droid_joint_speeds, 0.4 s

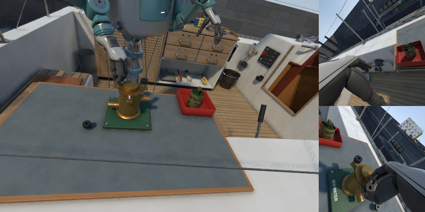R joints -15 83 -31 132 3 -50 87, 314 -357 173, 1 0 -100, 99 -11 1, 19, tips 12 29 124, 24 63 125, 6 64 126. L joints 6 7 -15 143 -4 -107 15, 369 179 285, 0 0 -100, -100 0 0, 96, tips 15 12 123, 21 -106 124, 4 -106 125. Torso joints 375. Base. Camera 721 -654 464, -43 65 -63, 73 66 19

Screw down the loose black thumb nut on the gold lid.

[0.00, 0.00, 0.00, 0.00, 0.00, 0.00, 0.00, 0.71, -0.014, -0.050, 0.011, 0.004, 0.032, 0.006, 0.000, 0.030, 0.007, 0.00, 0.00, 0.00, 0.00, 0.00, 0.00, 0.00, 0.00, 0.000, 0.000, 0.000, 0.000, 0.000, 0.000, 0.000, 0.000, 0.000, 0.000, 0.000, 0.000, 0.000]
